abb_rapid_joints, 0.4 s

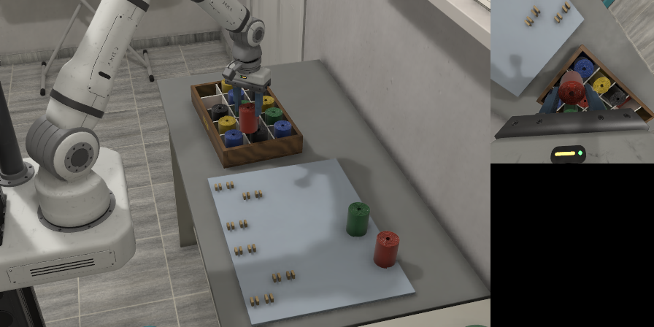R joints -32 34 103 0 43 -17, 514 284 935, 0 0 -100, -75 66 0, 49. Torso joints 521. Base. Camera 178 -1071 1804, 19 78 -60, 97 -24 -1
MoveAbsJ [-32.1,34.0,102.8,-0.4,43.3,-16.5], vmax, fine, tool0;
g_MoveTo 48.7;
Set_torso [521.1];
Set_base [0.0,0.0,0.0];

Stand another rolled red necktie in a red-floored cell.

MoveAbsJ [-41.8,37.7,93.9,0.0,48.4,-7.2], vmax, fine, tool0;
g_MoveTo 46.0;
